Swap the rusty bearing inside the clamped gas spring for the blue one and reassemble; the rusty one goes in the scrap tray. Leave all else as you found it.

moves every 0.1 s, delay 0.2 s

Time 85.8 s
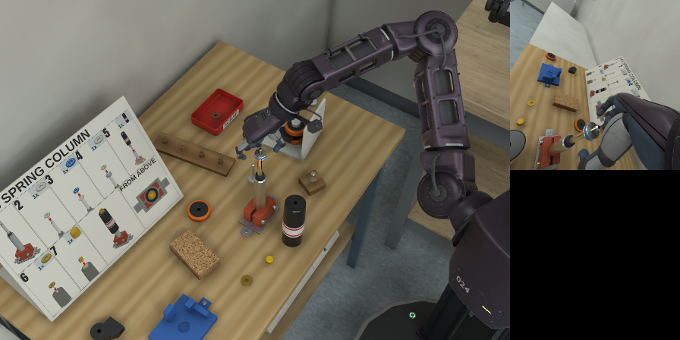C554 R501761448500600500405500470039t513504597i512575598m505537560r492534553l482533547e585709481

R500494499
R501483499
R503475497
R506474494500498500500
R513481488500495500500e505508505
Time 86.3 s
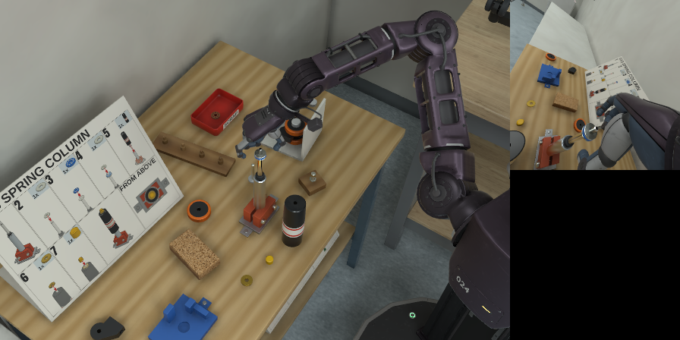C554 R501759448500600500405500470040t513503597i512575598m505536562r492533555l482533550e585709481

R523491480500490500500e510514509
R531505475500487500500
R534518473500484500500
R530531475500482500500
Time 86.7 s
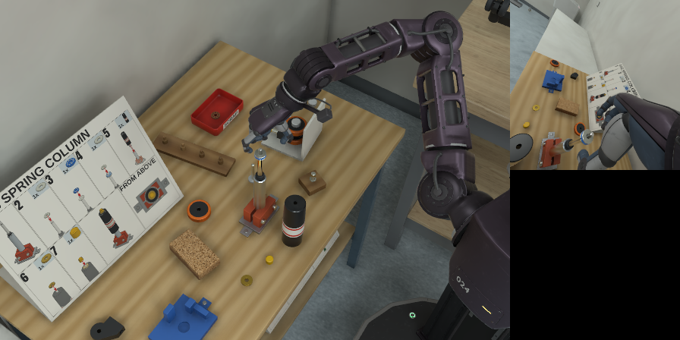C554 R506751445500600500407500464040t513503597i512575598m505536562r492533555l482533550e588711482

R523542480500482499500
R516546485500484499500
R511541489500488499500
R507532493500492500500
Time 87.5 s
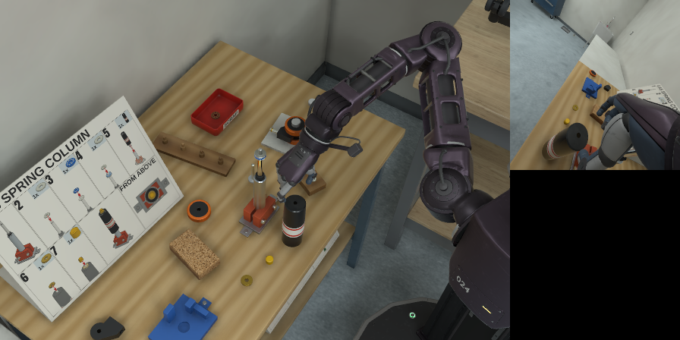C554 R521774433500600500424500435040t513503597i512575598m505536562r492533555l482533550e591722487

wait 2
Rt500499501i500501501
Rt500497504i502504504m499501510
Rt500492506i504509506m499511528
Rt501489505i505511505m499535540
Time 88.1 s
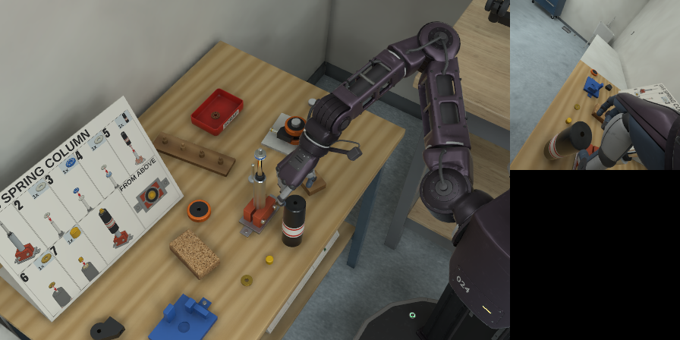C554 R521776433500600500424500435041t513503598i512576599m505536563r492533555l482533550e591722487

Rt502490502i505509502m501546532
Rt500494501i504504501m501542515
Rm501525502
hold
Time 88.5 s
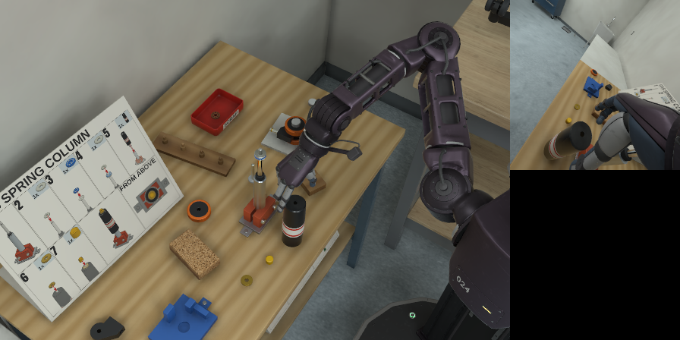C554 R521776433500600500424500435072t514492603i517589604m504565603r492533555l482533550e591722487

Rt499500500
R500504499t499511501i500489501m500488500
R500511498t500514501i500488500m500488500
R500518498i500489500m500488500
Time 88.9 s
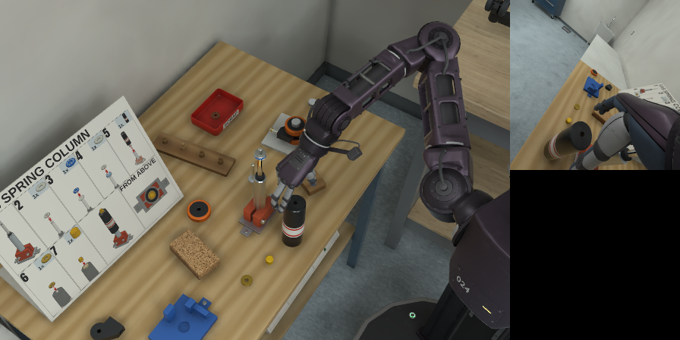C554 R521776433500600500424500435081t513490603i520588605m505589605r492533555l482533550e591722487

R500522498t500504500i500498499
R500520499t500503500i500499500m500498500
R500517498t500501500m500499500
R501512498
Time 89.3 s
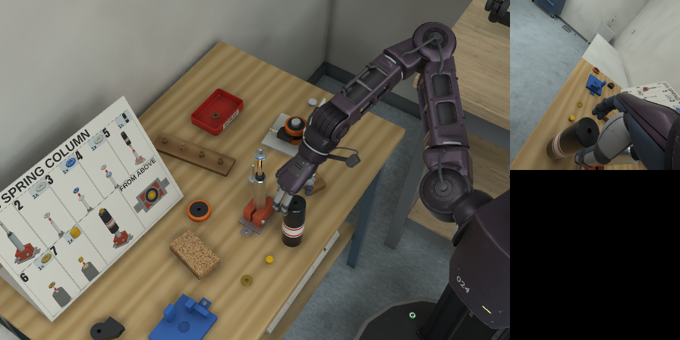C554 R521782433500600500424500435060t513503604i520575605m505576605r492533555l482533550e590722487

hold
R500502499
hold
hold
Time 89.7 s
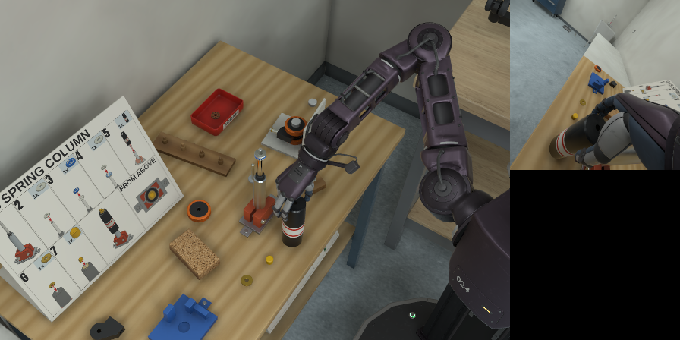C554 R521787433500600500424500435058t513504604i520575605m505575605r492533555l482533550e588723487

R500500499500499500500
Rt500505500i500495500m500495500
hold
Rt500505500i500495500m500495500
Rt500504500i500495500m500495500
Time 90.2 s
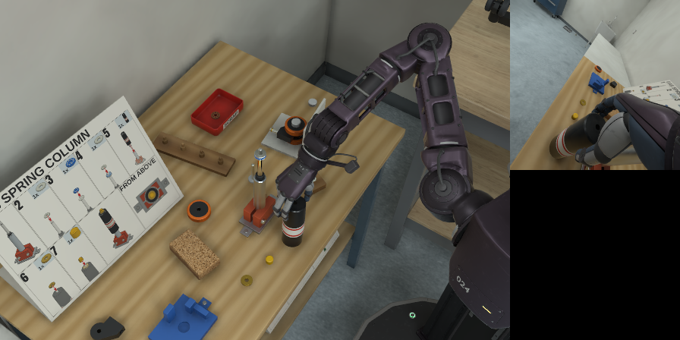C554 R521787433500600500425500434054t513506605i520573605m505573605r492533555l482533550e588723487

Rt500504500i500495500m500495500
Rt500504500i500495500m500495500
Rt500501500i500499500m500499500
Rt500509499i500496500m500496499r500500499l500500499
Rt501518497i499492499m500493498r500500498l500500498
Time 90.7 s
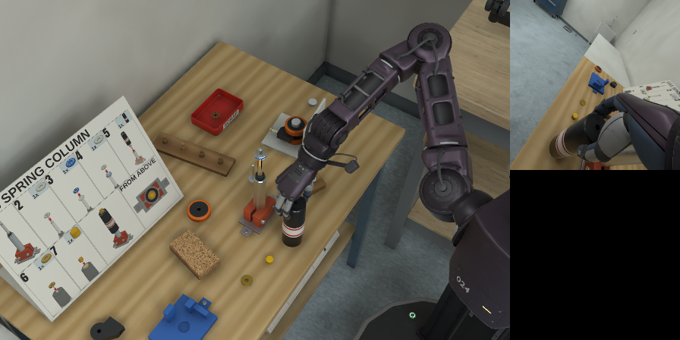C554 R521787433500600500425500434044t513510605i520567605m505567606r492533555l482533550e588723487

Rt501523495i499489498m500489497r500500497
R500497499t501522496l501500498
R500486499t501523495i499487498m500487497r500500498l501501498
R499472499r500500498
R499458499500501500500r500500498l500500498
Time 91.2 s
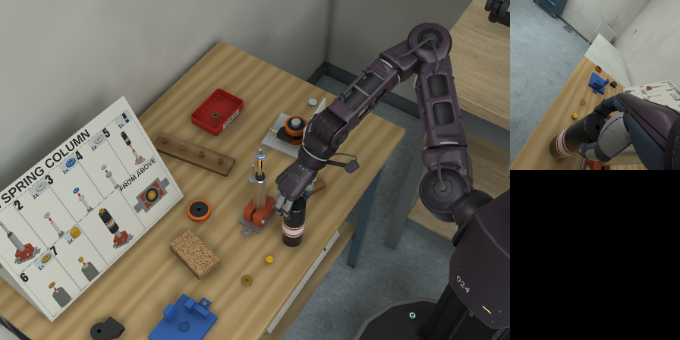C554 R521787433500600500425500434042t513512604i520567605m505567605r492533553l482533548e588723487

R498448499500502500500i499488498m500488497r500500498l500500498
R495442500500505500500
R492438500500508500500t502524495r500500498l500500498
R490436501500510500500
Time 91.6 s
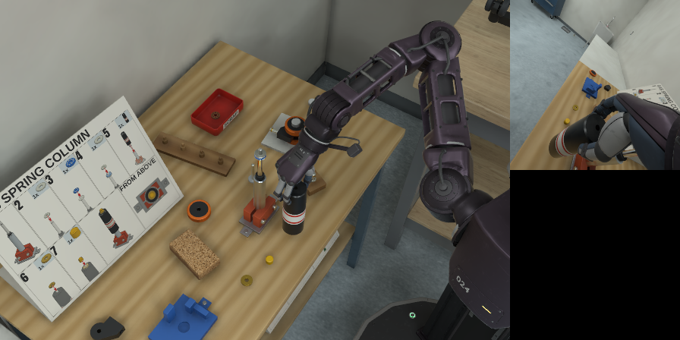C554 R520771433500600500423500436041t513512604i520566605m505566605r492533550l482533545e591721487

R490436501500510500500
R490436502500510500500r499501499l500501499
R489437502500510500500
R488437503500511500500
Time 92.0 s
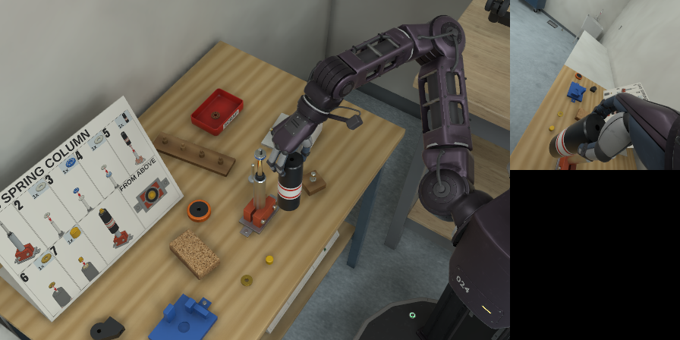C554 R517747434500600500416500446041t513512605i520566605m505566605r492533548l482533544e591715484

R487441505500511501500
R483450512500510501500r500501499l500501500
R479461521500510501500
R476478526500509500500
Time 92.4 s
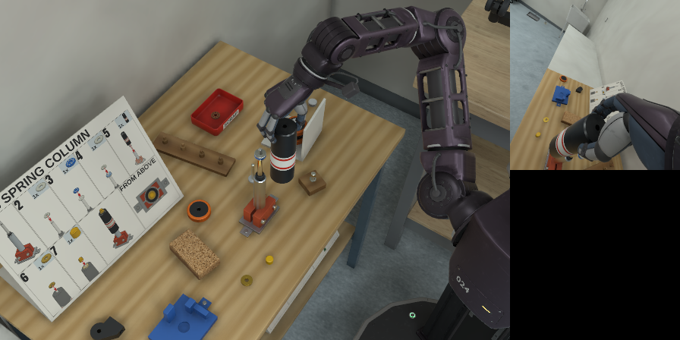C554 R513727436500600500410500457041t513512605i520566605m505566605r491534548l482534543e587705478

R477491527500508500500
R483506520501505500500
R490516511e498507505
R496521504e502509507
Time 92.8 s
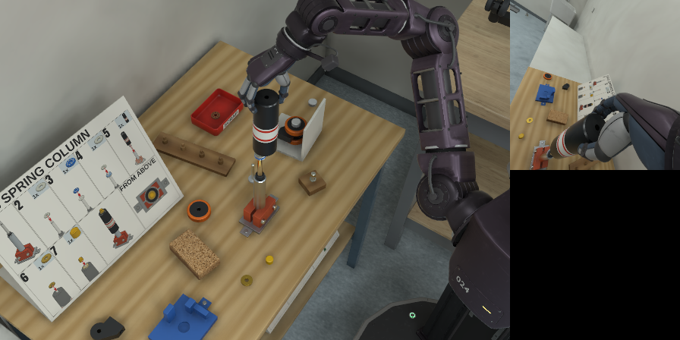C554 R503717446500600499405500469041t513512605i520566605m505566605r491535547l482535543e582701475

R499521500e504509507
R501520499e504509507
R501521498e503510508
R501528499e501516511
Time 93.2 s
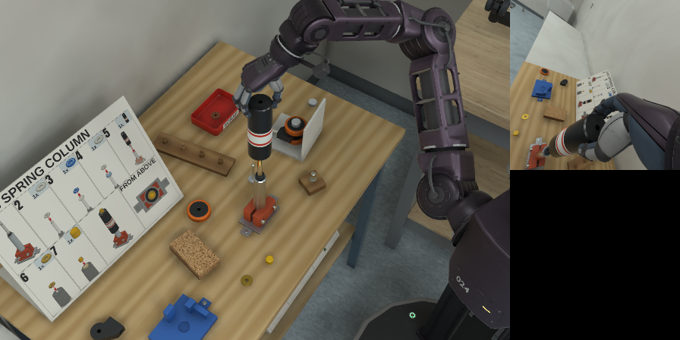C554 R501725448500600500405500470041t513512605i520566605m505566605r491535547l482535543e582704477

R500536498
R500542499
R500542499
R501541498
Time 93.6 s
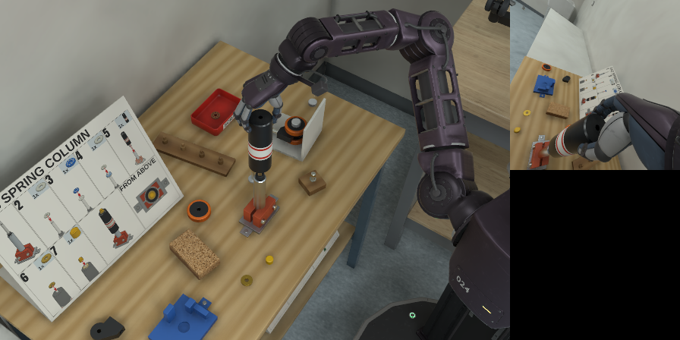C554 R502735448500600500405500470041t513512605i520566605m505566605r491535547l482535543e583709480

R501538498
R501530498
R500521499
R500510499
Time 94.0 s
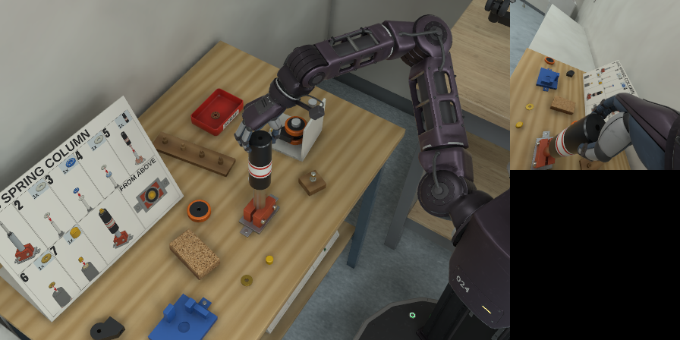C554 R502753448500600500405500470041t513512605i520566605m505566605r491535547l482535543e584714483

hold
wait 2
R501500499500501500500
R501502499
R501504498
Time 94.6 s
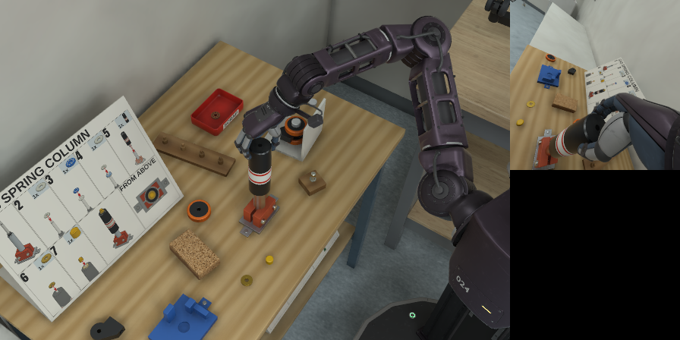C554 R501757448500600500405500469041t513512605i520566605m505566605r491535547l482535543e584716484

R500505498
R500505499
R500505499
R500505499
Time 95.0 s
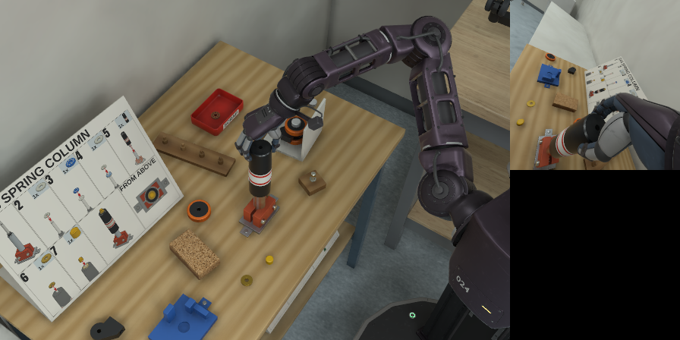C554 R502758448500600500405500470041t513512605i520566605m505566605r491535547l482535543e584716484

R500505498
R500505498
R500505499
R501504499
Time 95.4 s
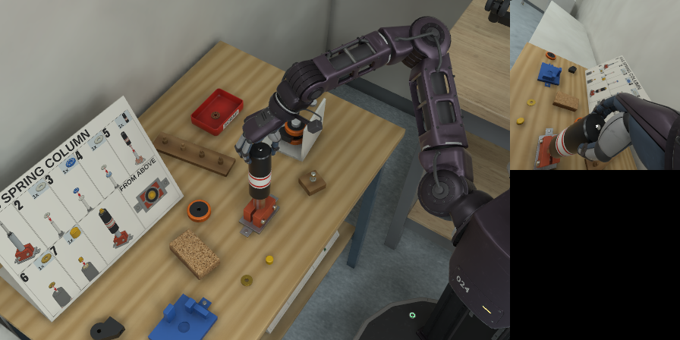C554 R502761448500600500405500470041t513512605i520566605m505566605r491535547l482535543e584716484

hold
hold
hold
R500501499t502518497i498491499m500491498r500501500
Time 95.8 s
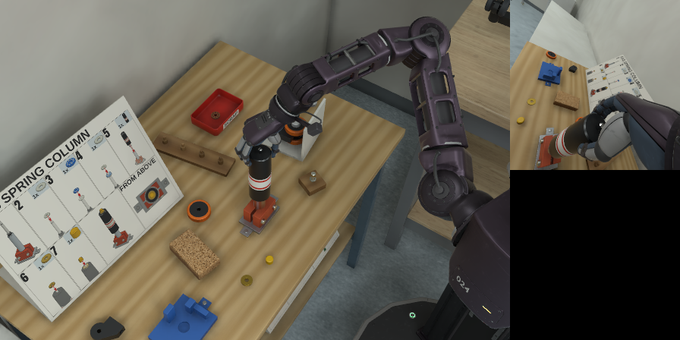C554 R502763448500600500405500470041t513512605i520566605m505566605r491535547l482535543e584717484

Rt500506500i499497500m500497500
Rt500499500i500501500m500501500r500499500
R500500499t500497500i501503500m500503500r500499500
Rt500495500i500505500m500505500
Rt500493500i500508500m500508500r500500503l500498502
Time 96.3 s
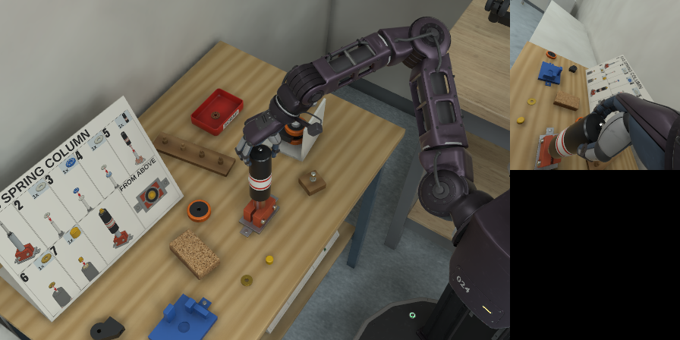C554 R502763448500600500405500470044t513510605i520567605m505567606r492535547l482535543e584717484

Rt499495500i500505500m500505500r500499503l501498503
Rt499498500i500502500r500499506l500499505
Rl500500503
Rt500501500l500500502
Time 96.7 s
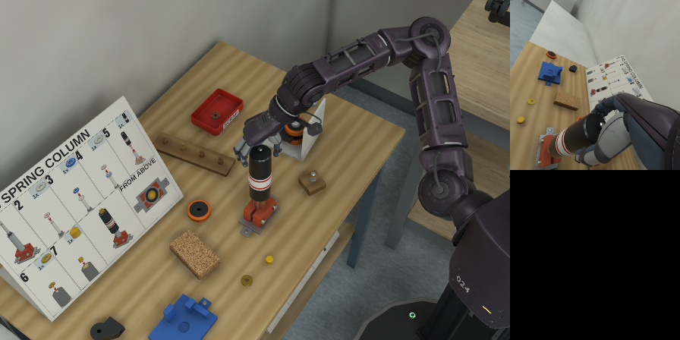C554 R502763448500600500405500470057t513504605i520574605m505574606r492534550l482533545e584717484

R500498499r500500502l500500501
R500488498l500500501
R500477498l500500501
R500468498r500500501
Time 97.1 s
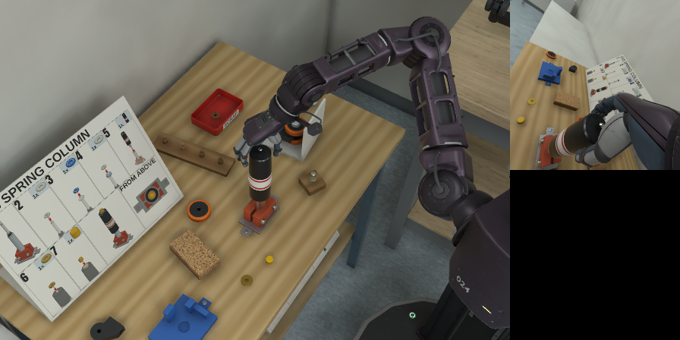C554 R502762449500600500405500470057t513505605i520574605m505574606r492533554l482533548e584717484

R499467496l501500501e499491495
R498474487500501500500
R496484476500503500500
R494499462500506500500
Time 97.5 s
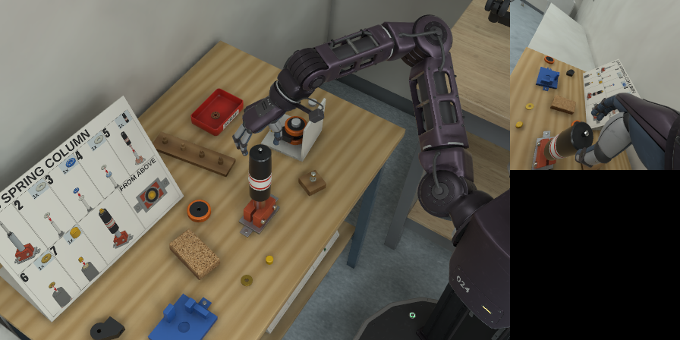C554 R501751448500600500404500470057t513505605i520574605m505574606r492533555l482533549e584714483

R492513454500508500500
R492530454499509500500
R493542460499508500500
R494551466499508501500
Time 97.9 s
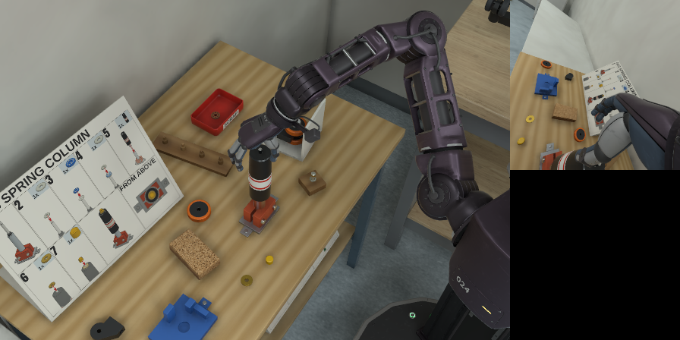C554 R499752434500600501402500478057t513505605i520574605m505574606r492533555l482533550e578707478

R495554470500508501500
R496555470499509500500
R495555470499509500500
R495555471499509500500
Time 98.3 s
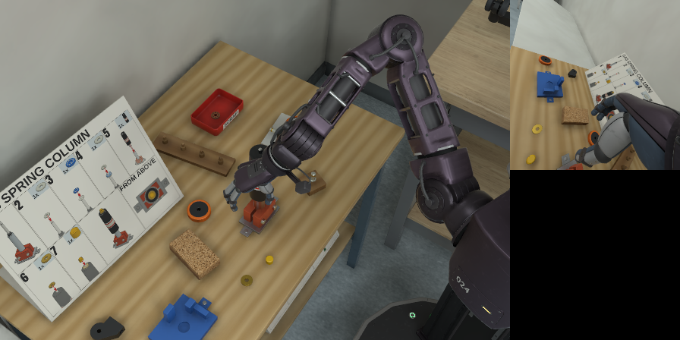C554 R497771421500600501401500489057t513505605i520574605m505574606r492533555l482533550e566704472

R495556471500509501500
R496555474500509501500
R496553477500508501500e458532477
R498549483
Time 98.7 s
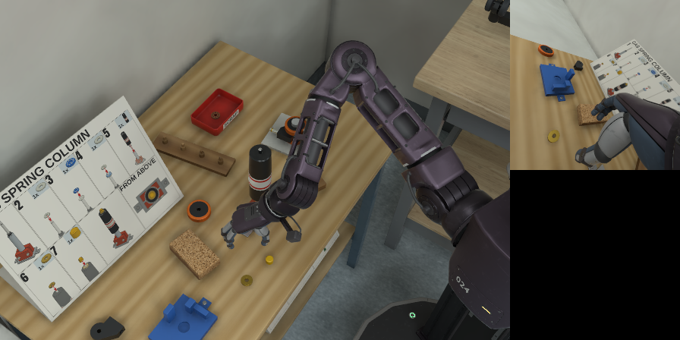C554 R495789412500600500400500499057t513505605i520574605m505574606r492533555l482533550e546716467

R500543489499502500500
R501532495
R501522498
R501511499
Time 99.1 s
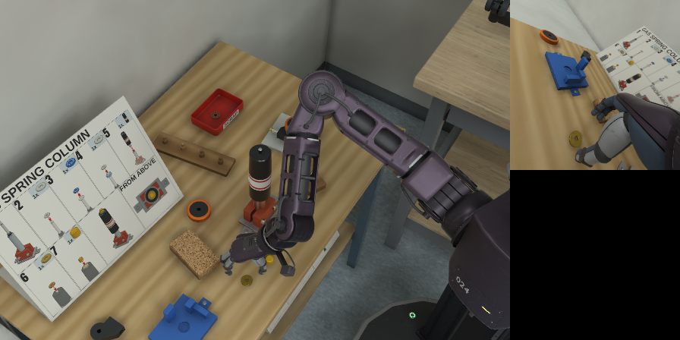C554 R494810405500600500400500507057t513505605i520574605m505574606r492533555l482533550e532727459

hold
hold
hold
hold
hold
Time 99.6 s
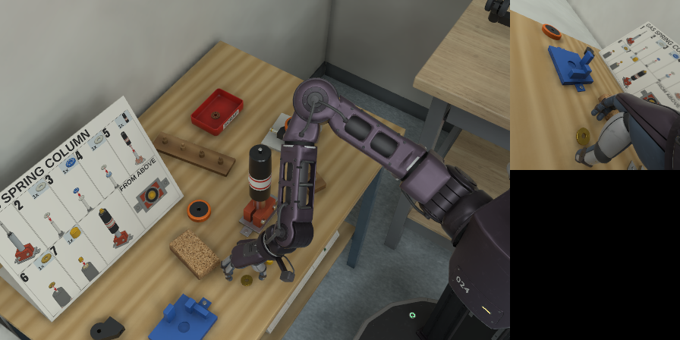C554 R494814405500600499400500506057t513505605i520574605m505574606r492533555l482533550e530730457

R501500500
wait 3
Ri500501500m500499500
Rt500497500i498505500m499489497
Rt500491500i496510500m499471483
Rt500487499i494513499m500467468
Rt500488498i494510498m501475465
hold
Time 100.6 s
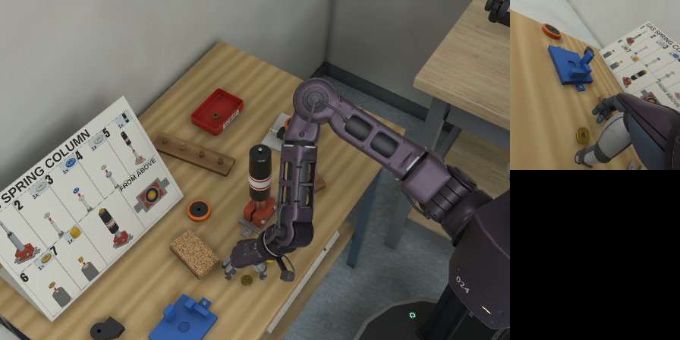C554 R494814405500600500400500506056t513503605i519577606m505567604r492533555l482533550e530730457

hold
Rm500499495
Rm500500496
hold
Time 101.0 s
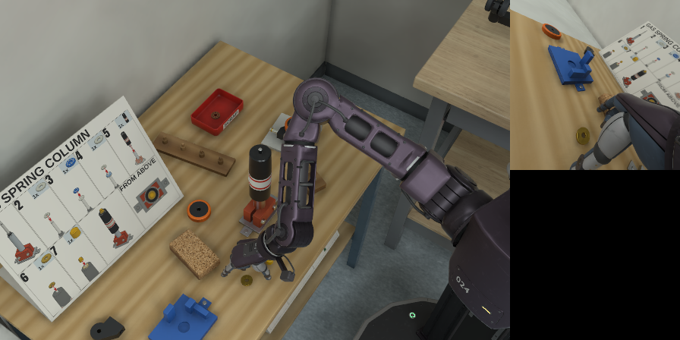C554 R494814405500600500400500506060t513490603i513589604m505536567r492533555l482533550e530730457

hold
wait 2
R501502499t500506501i500493500
R501504498501500500500t501512498i500484493
R501506498t500516491i500484489
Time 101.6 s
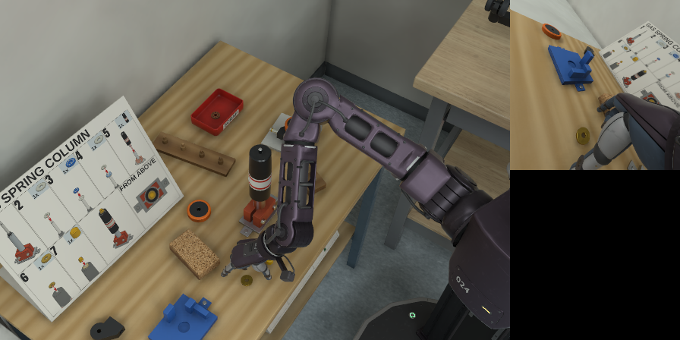C554 R494814405500600500400500506060t513490603i513589604m505536563r492533555l482533550e530730457

R501506499t500514487i501488488
R501505500t500511489i501490493
R501505500t500510494i500494497
R501505499t500502500m500500499
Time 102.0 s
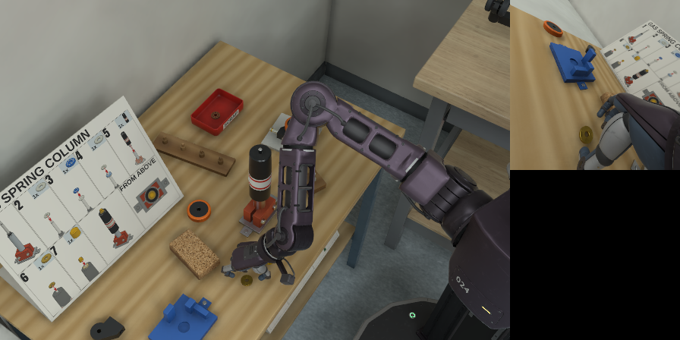C554 R494816404500600500400500506035t513506596i513570594m505536563r492533555l482533550e529730455

R500506499t500503500i500497500
R501506499t500502499i500497499
R501505500t500508498i501492498m500500498r500500498l500500499
R501505499t500500499i500499500m500500501r500501500l500500501
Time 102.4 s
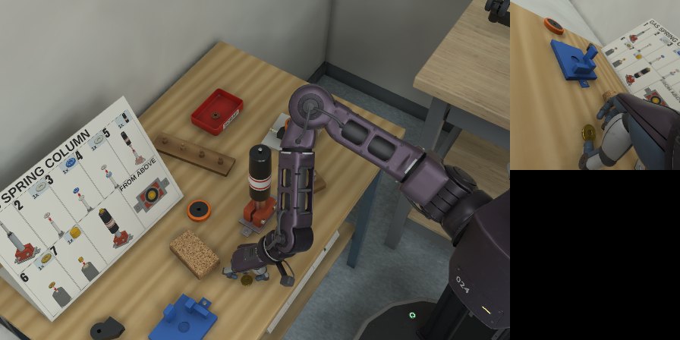C554 R494819405500600500400500507024t513513591i513563591m505536562r492533555l482533550e528731455

R500505499t501504499i501495499m500500499r500500499l500500499
R500505499t500499500i499503501m500500501r500500501l500500501
R501505500
R501503500
